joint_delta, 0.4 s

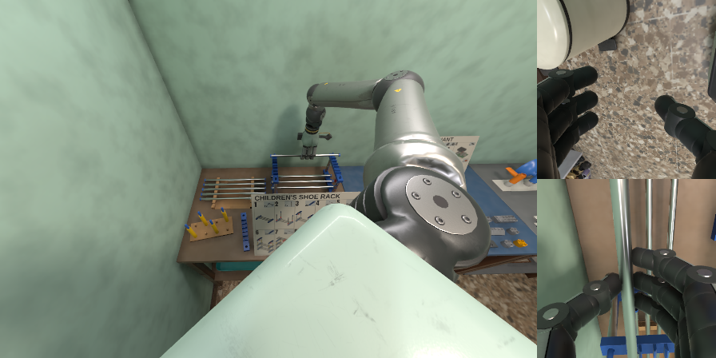R joints 96 69 -124 67 -63 13 -50, 476 -625 983, 1 0 -100, -77 64 0, 5, tips 0 -12 144, 23 12 146, 0 11 146, -23 11 146. L joints -7 12 -123 26 -12 -22 -108, -193 316 524, -32 25 -91, 50 -77 -39, 50, tips 0 34 145, 23 -33 147, 0 -33 147, -23 -33 147. Torso joints 895. Base. Head -41 52. Camera 109 -52 1615, 47 -41 -78, -66 -75 0

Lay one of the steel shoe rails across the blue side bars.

R501503501507499496504495t500523488i500488495m500487494r500485494 L500500500500500500500501t500500500i500500500m500500500r500500500 B500500500 E500500
